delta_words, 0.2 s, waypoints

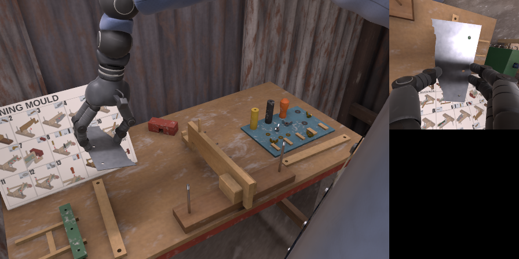R -255 526 687, -25 96 -13, -80 -29 -52, 60, tips 0 -39 177, 15 44 178, -15 43 178. Base. Camera 1593, -2 59 81, 100 3 0

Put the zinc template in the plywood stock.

R right 48 up 17 away 37 tipnear 3 tipleft 4 close 15t500508499i500494499m500494499 B500500500
